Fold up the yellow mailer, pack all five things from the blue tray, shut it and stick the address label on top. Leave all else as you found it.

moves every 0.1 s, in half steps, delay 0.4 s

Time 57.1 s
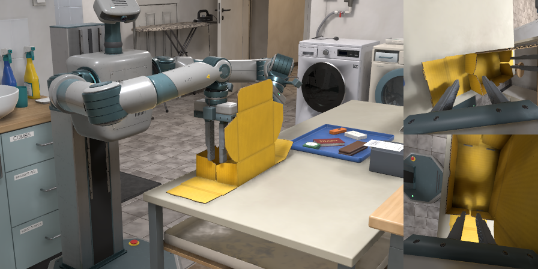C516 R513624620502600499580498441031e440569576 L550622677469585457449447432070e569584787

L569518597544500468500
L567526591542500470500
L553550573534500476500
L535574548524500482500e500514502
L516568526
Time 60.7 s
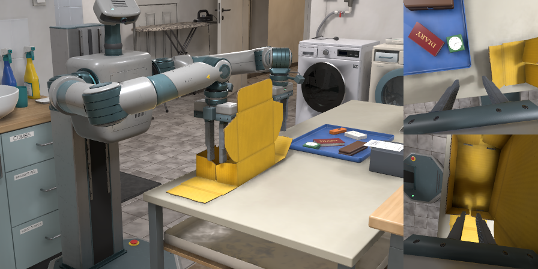C516 R513624620502600500580498441031e441570576 L571630710500600500441500420070e567573793

L484450480
L480422474
L474404464
L464402454
L459408444
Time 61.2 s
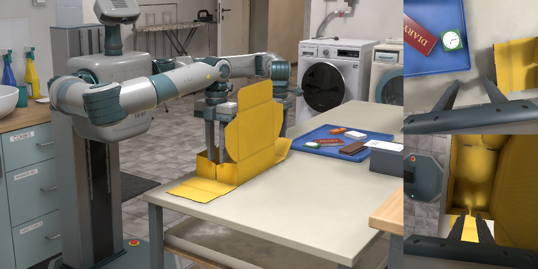C516 R513624620502600500580498441031e441570576 L570638709500600500441500420070e568578793

L451418435e505446424
L445428423
L437438415
L441456419494500504500
L455480434482500514500
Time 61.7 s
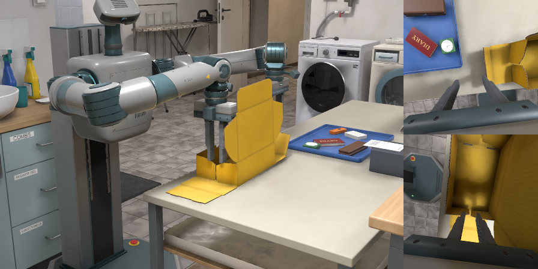C516 R513624620502600499580498440031e440570576 L564620701500600500440500420070e569570785

L471500452472500522500
L480512464464500526500
L484514468462500528500
L486514468460500528500
L484514466462500528500
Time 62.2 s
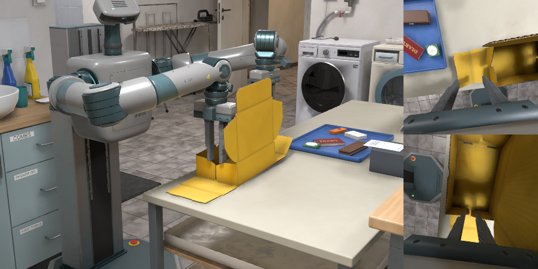C516 R513624620501600500580499440031e441570576 L554611686497600496441495420070e569563770

L484514466462500528500
L486512464462500528500e495554548
Re504516500 L486514462464500526500e496556540
L486520456468500524500
L485528444474500520500
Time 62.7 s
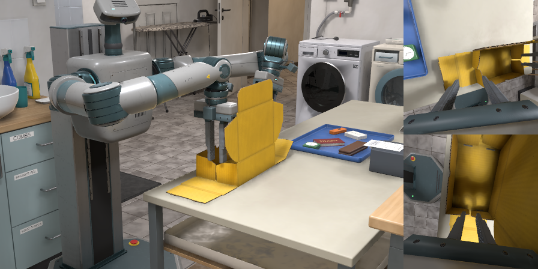C516 R513624620502600499580498441031e441570576 L551614680478593471444464425070e570573779

L479536440480500514500
L475538440
L474532454492498504500
hold
hold
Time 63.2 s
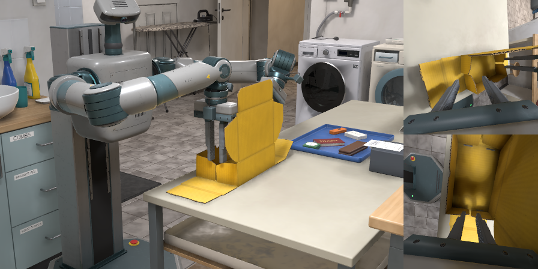C516 R513624620502600499580498441031e441570576 L548618671464580452452440436070e569584786

L496500496500500500500
hold
hold
L524490538512500492492
L549482581524500482500
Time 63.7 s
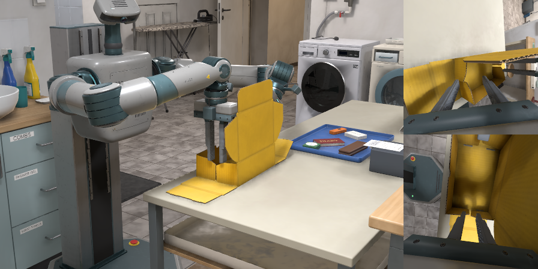C516 R513624620502600499580498441031e441570576 L545623664462577448454436438070e570590782

L573474615532498474500e496440546
Re502512500 L581474629536500472500e492436546
L585484631540500472500e492442542
L589494631542500470500
L589506627544500470500
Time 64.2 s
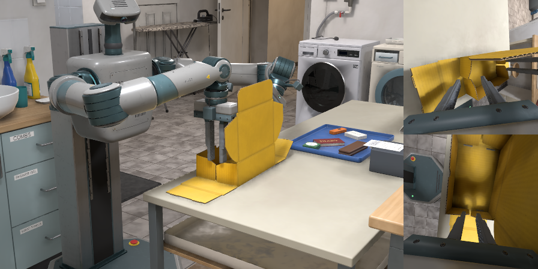C516 R513624620502600500580498441031e441570576 L549622671466582454451443434062e569587783

L585518621542500470500
L563554591538500474500
L537584554528500478500
L504582508514500488500e504522486
L478556472502500498500
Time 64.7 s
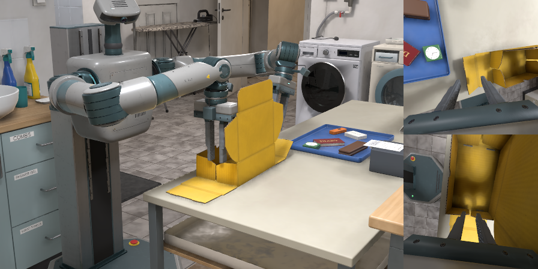C516 R513624620502600499580498441031e441570576 L567620696483596477443472423062e568577793

L465526452490500508500
L459510446484500512500
L459506446484500512500
L461502450486500510500
L466486456486500510500
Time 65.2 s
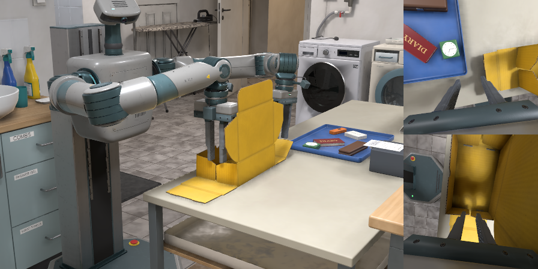C516 R513624621502600499580498441031e441570576 L571632703493599490441488420061e568579793

L470474462484500510500
L472464464482500514500
L472462464480500516500
L478470472484500512500
L486482482
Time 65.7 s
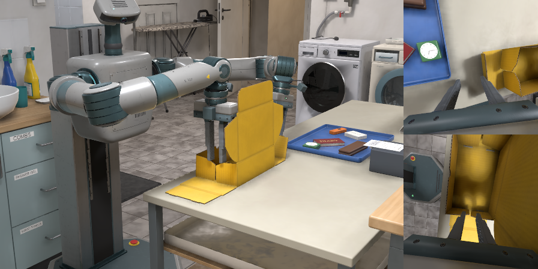C516 R513624620502600499580498440031e441570576 L564632693485597480443475422061e568581790

hold
hold
hold
hold
R496508504504498502526
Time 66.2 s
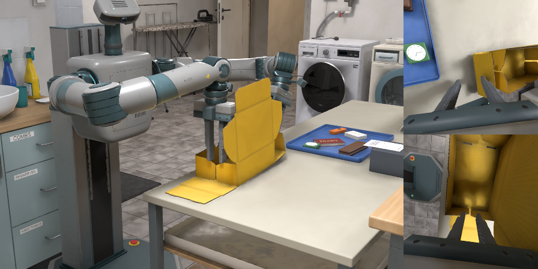C516 R513624620502600499580498440032e440570576 L560627688478593471445463425061e568582790

R496496504
R496494504
R496500502
R496500502502500502500
hold
hold
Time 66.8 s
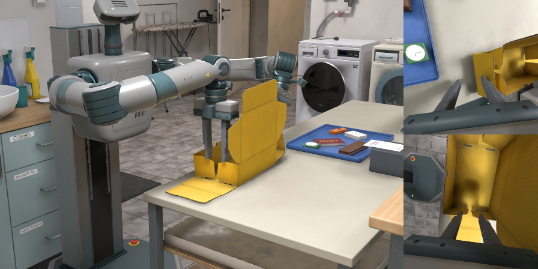C516 R513622620502600499580498440056e440569576 L560627688478593470445463425061e568582791

hold
L494498494492500506500
L490498486484500512500
L486498480478500516500
L484496478476500516500
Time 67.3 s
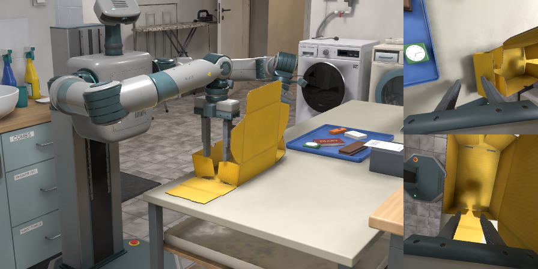C516 R513621620500600500580500440058e441569577 L560627688478593470445463425061e568582791

L482496474476500516500e494524520
L480496472476500516500e494522518
L480496470476500518500
L478496468476500518500
L472494458476500520500
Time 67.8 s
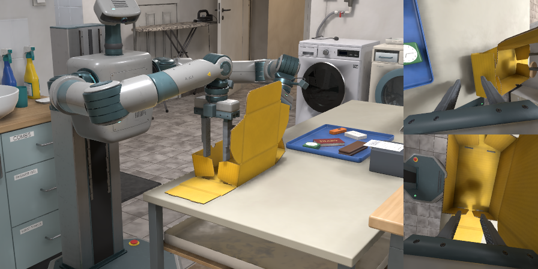C516 R512621620500600500580500440058e441569577 L559627685471587460448451430061e568585794

L467492446474500520500
L461486438
L461484438490500506500
L468486454
hold
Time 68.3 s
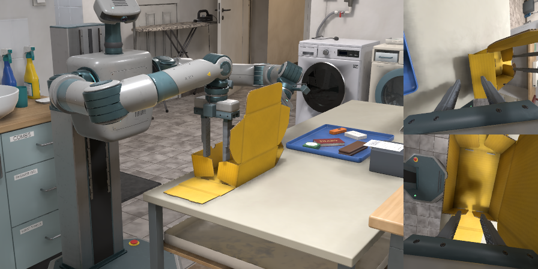C516 R512621621500600500580500441058e441569577 L555626679461575447455434440061e566590797

hold
R498502500
hold
hold
R498508500500502500474
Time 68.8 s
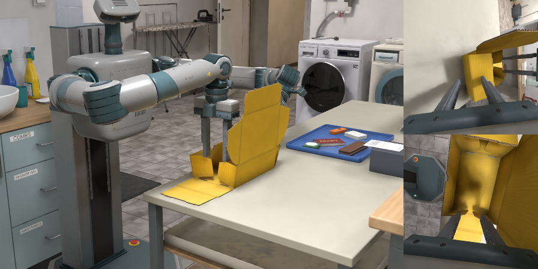C516 R512622620500600500580500441058e441569577 L549624670457570443458429444062e568593791

R496514498
R494518498500504500500
R494518498 L498500496502500498500
R494518498500504500500 L492496480504502498500
R494518498500504500500 L486494464506506496500
L478492456508506494500
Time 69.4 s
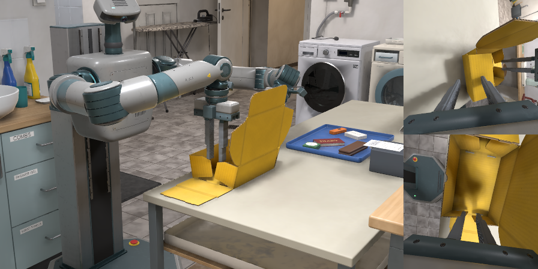C516 R512623620500600500580500440031e441569577 L549624669457570443458428444062e568593791

R496508498 L476492458510504492500e513476438
L476498464510500490500
L478508472510500492500
L484510480
L490510488504500496500
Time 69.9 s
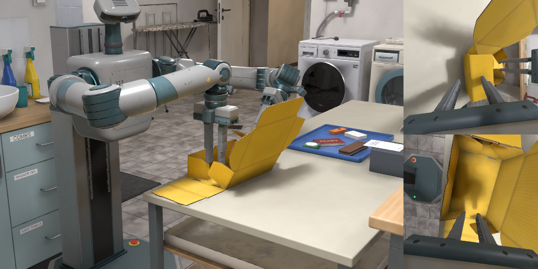C516 R512626620500600500579500438032e440571576 L547623665457572446455431443062e569592785

hold
hold
L500506500502498498500
hold
hold
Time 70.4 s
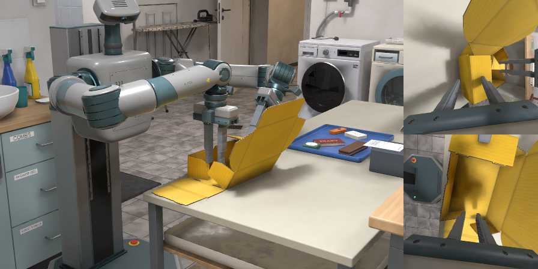C516 R511626620500600500578500438031e440571576 L544623660460576449453435440063e570589777

hold
R498464500500500498540
R494428498500502500540
R468420486502508502540
R444438471506516506540e450456483
R444472471506516506540e446464481 L500506502
R464492480504512504518e464470490
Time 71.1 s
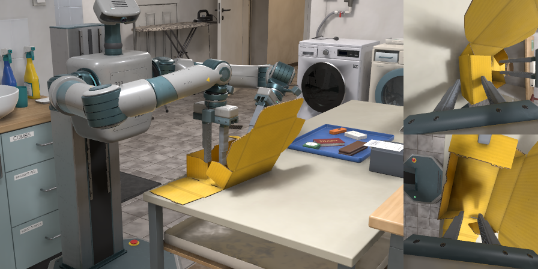C516 R511624620500600500578501438058e440571576 L544623660460576449453435440063e570589777

R486514494502504504500e488494496
R496530500e500510498
R498542500502500502500e500522496
R498544500
R498532500
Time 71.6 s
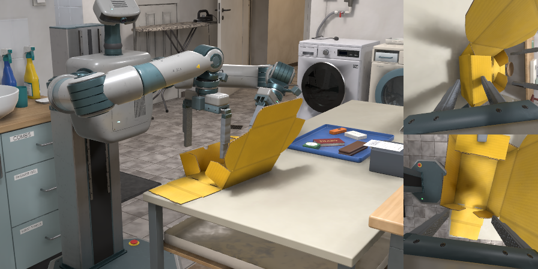C516 R504615616497600503573504432128e433563574 L543623660460576449453435440063e570589777

hold
hold
hold
hold
R496522502504500504460
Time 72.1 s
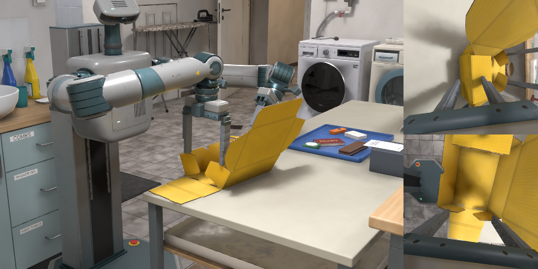C516 R504620616498600502573503432127e432565573 L544623660460576449453435440063e570589777

R494526504504502504460
R490528506502502502460
R492526506502504502460
R492528506500504500460
R492522506498504498478 L498500500
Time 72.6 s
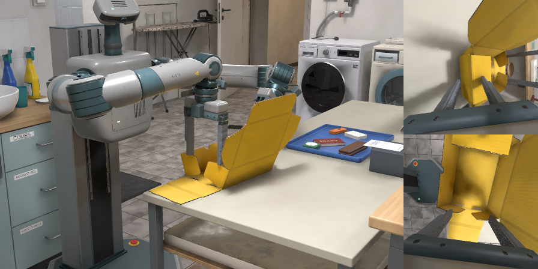C516 R504621616499600501573502432095e432565573 L544623660460576449453436440062e570589777

R488522508498504498500 L494500492500506500500
R486524508500504500500 L490500484500514500500
R488524508 L486500476500520500500
L486500474500522500500
L488500480
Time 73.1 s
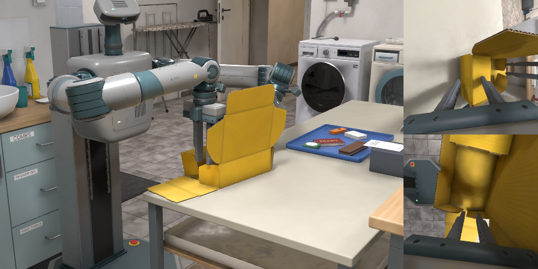C516 R504623616501600499571499430034e431566573 L544624660460577450452436440062e570589777

hold
L494502494
L496502496502500498500
hold
hold
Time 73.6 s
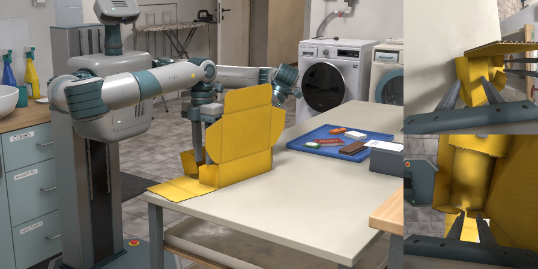C516 R503623616503600497570496429034e430566572 L542623656454576454446435446062e570590770

hold
R488482506506500506540 L500496500498504502500
R488448506506500508540 L502490502494506504500
R488438510510506508540 L506486506492508506500
R488448518512510510540 L506484506492508506500
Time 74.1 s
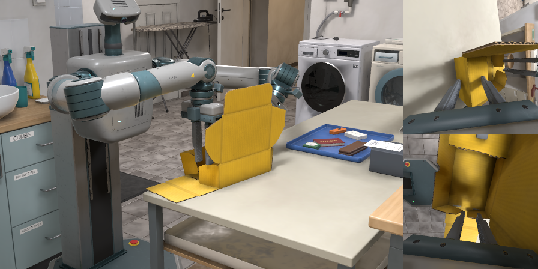C516 R503623616503600497570496429035e430566572 L542623656454577455446436446062e571590769

R488468518510510508538 L504486508494506506500
R490490510
R494514504
R496532502502500502500 L498498500500500500500
R498544502
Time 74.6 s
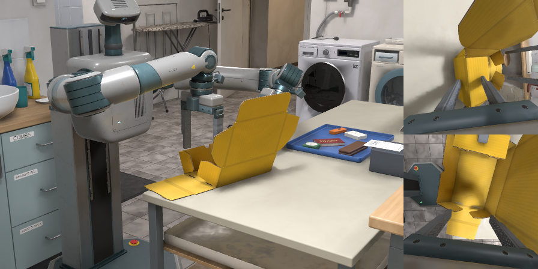C516 R501616618499600502568502426126e430562573 L543622656450573454446432451062e570591770

R498544500e504522498
R498534500
hold
hold
hold
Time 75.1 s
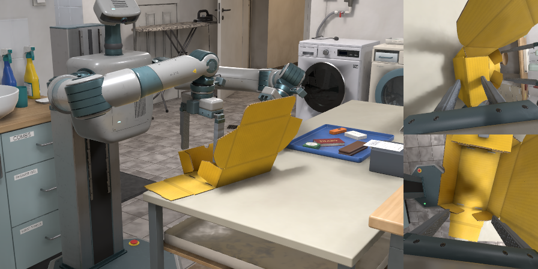C516 R501620619497600504567505426128e431564573 L543621657448572454446431452062e570592770

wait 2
R498500502
R496484504
R488480508500506500500
R480482514498510496500
R480494514496510496500
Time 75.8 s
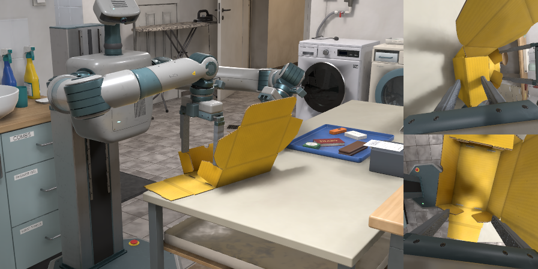C516 R501621619498600503567504425127e431565573 L543621657448572454446431452062e570592770

R488510512
R498522506
R502528506
R502524504
hold
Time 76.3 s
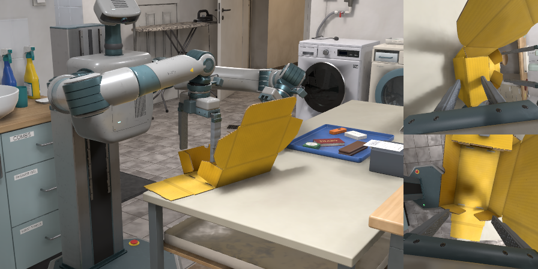C516 R499619620499600502564502423128e429563573 L543621657448572454446431452062e570592770

hold
hold
R500526502502500500460
R500530504500500498460
R500532504500500498460
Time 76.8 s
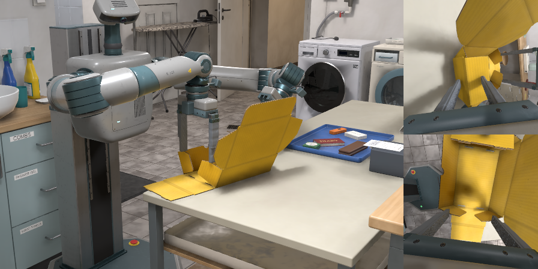C516 R499620621500600500563499422127e430564573 L543621657449572454446431452062e570592770

R500526502500498500461
R498526502502498502500
hold
R500518500502500500500
hold
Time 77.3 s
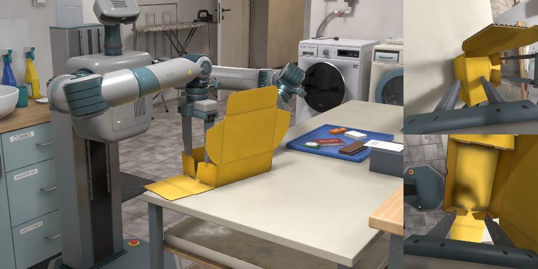C516 R499622621501600498562498422078e430564573 L543621657448572454446431452062e570592770

hold
hold
L490512494506504486483
L484522490510506470500
L482528490510504458500
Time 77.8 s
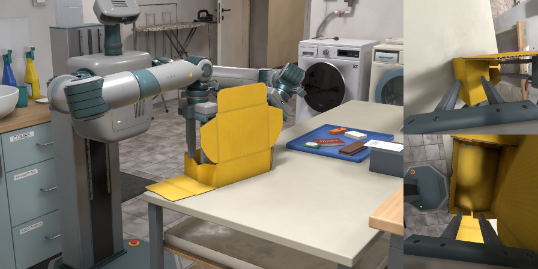C516 R499623622500600500563500422049e430565573 L543621657449572454446431452062e570592770

L488526492509500452500
L494526498505496450500e502452488
L496524500503494448500e502456484
L498524500503492448500e500456484
L500520500501490448500e498468474
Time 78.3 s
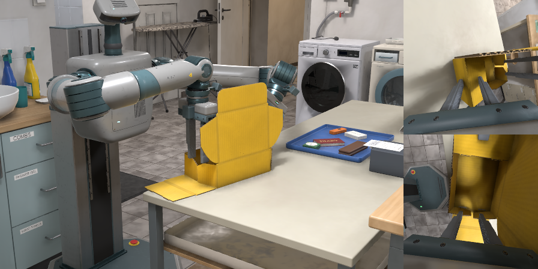C516 R499623622500600500563500422049e430565573 L541624656459581458436442450045e571589767

L502520500501490450500e498468472
L504518500501488450500e498474466
L506520502499486450500
L506520504497484450500
L510520506495484452500
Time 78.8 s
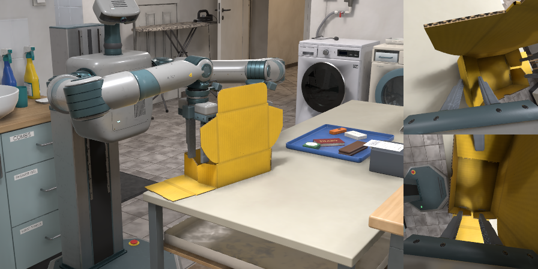C516 R499623622500600500563500422049e430565573 L540628656491590458422467446045e571580764

L510518506492484454500
L508512504494488468500
L504506502
L502502502500498492500
hold
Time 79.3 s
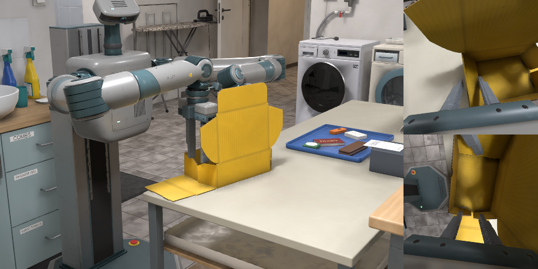C516 R499623622500600501563500422049e430565573 L542632656526586457421493439045e570576757

L500500500
hold
L502502502500500500460
L506504504500500500460
R498518498 L510506508500500500472
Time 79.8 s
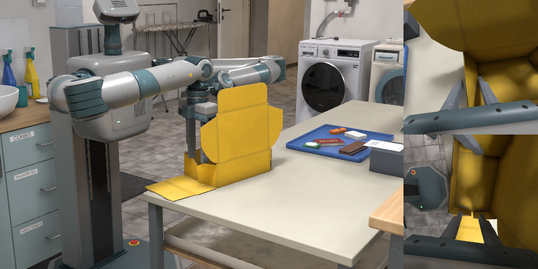C516 R499623622500600501563500422049e430565573 L542633657537582456423500436045e570577753

hold
hold
hold
hold
hold
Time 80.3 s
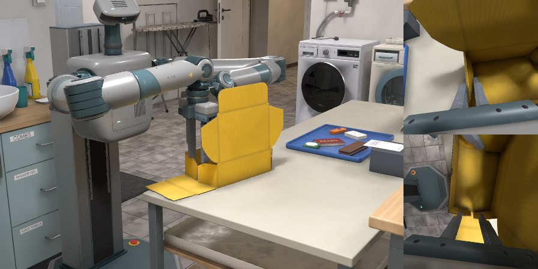C516 R499623622500600501563500422050e430565573 L543634657537582456423500436016e570577754

hold
hold
hold
hold
hold
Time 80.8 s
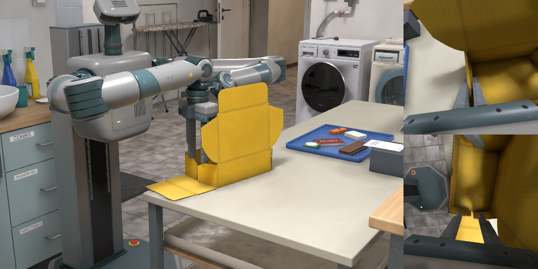C516 R499623622500600501563500422050e430565573 L544634658537582456423500436011e570577755

hold
L496510496
L496518496
L494526496
L494532496502500502500
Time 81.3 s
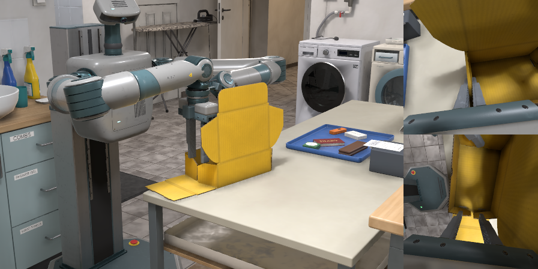C516 R499623622500600501563500422050e430565573 L544634658537582456423500436009e570577755

hold
L492532496
hold
hold
hold
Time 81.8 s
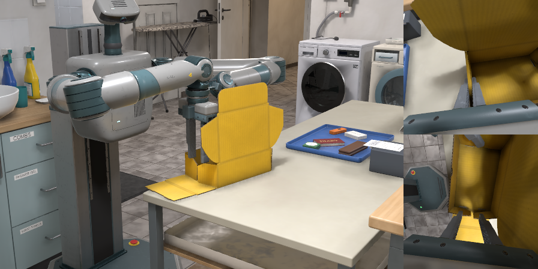C516 R499623622501600500563500422050e430566572 L544634658538581455424500436009e570578755

hold
R512490504498508500460 L492522496502502502510
R526468512500520500460
R540464518500534498460 L498514494
R542464528502542498500e538470522 L498502500502500500490
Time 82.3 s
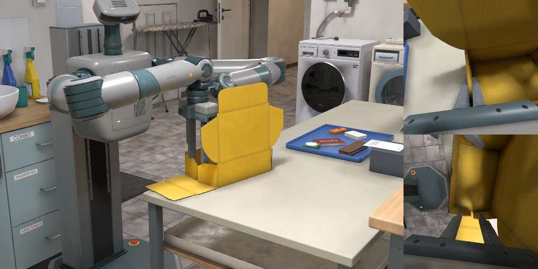C516 R499623622500600501563500422050e430566572 L544635658538581456424500436009e570579755

R540480534504548498500e538476522 L502494502
R542490534506552498500 L504488504
R542494532506552498500 L504486504500500500500
R542494532506552500500
R542494534504552500500
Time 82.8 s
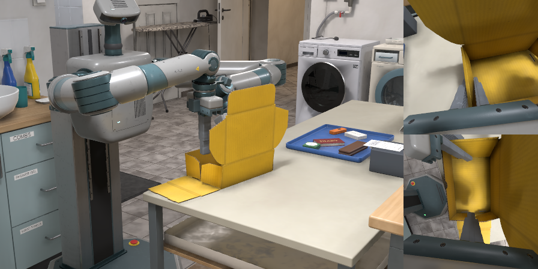C516 R505619625500600501548501412000e435562575 L543638657537582456423500436015e570580754

R542494534504552498500 L498496502500500500497
R542494534504552498500 L498498500500500500497
R542494532506552498500
R542494534506552498500
R542496532506552498500
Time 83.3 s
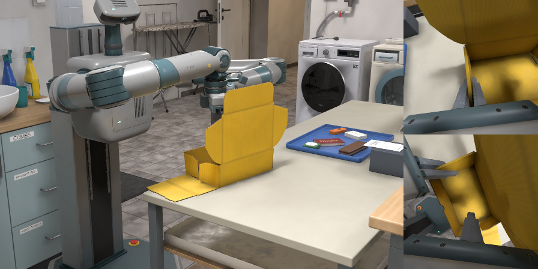C516 R514617631501600504514504401000e442559579 L544636658537582457423500436012e570579754

R542496534504552498500
R542494532504552498500e534490526 L498498502
R542494534506552498500e534486528
R542494532506552498500
R542494532506552498500
